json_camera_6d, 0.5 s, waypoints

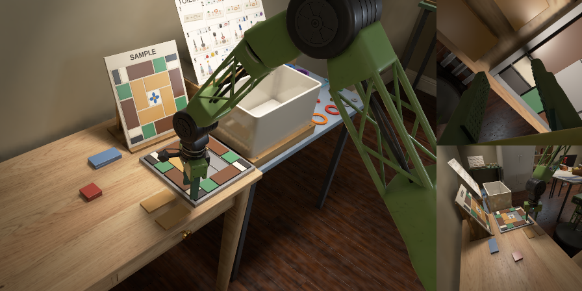R -80 129 1204, -10 78 61, -35 -60 72, 50. Base. Camera 890, 10 -79 -61
{"arm": {"position": [-0.080, 0.129, 1.204], "rotation": [-0.931, 0.148, -0.335, -0.353, -0.602, 0.716], "gripper": 0.050}, "base": [0.000, 0.000, 0.000]}

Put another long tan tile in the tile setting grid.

{"arm": {"position": [-0.124, 0.181, 1.161], "rotation": [-0.728, 0.359, -0.584, -0.679, -0.499, 0.539], "gripper": 0.050}, "base": [0.000, 0.000, 0.000]}
